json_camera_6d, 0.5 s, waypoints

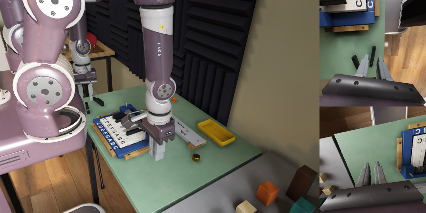R -10 139 677, -5 86 51, -55 -45 71, 16. L -312 -39 975, -5 86 50, -94 12 -31, 26. Base. Camera 541, 5 -86 -50
{"right": {"position": [-0.010, 0.139, 0.677], "rotation": [-0.835, 0.243, -0.494, -0.549, -0.448, 0.706], "gripper": 0.016}, "left": {"position": [-0.312, -0.039, 0.975], "rotation": [0.328, 0.488, -0.809, -0.944, 0.125, -0.307], "gripper": 0.026}, "base": [0.000, 0.000, 0.000]}

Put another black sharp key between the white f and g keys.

{"right": {"position": [-0.009, 0.139, 0.678], "rotation": [-0.834, 0.243, -0.495, -0.549, -0.447, 0.707], "gripper": 0.016}, "left": {"position": [-0.316, -0.002, 0.998], "rotation": [0.360, 0.484, -0.798, -0.932, 0.141, -0.335], "gripper": 0.026}, "base": [0.000, 0.000, 0.000]}
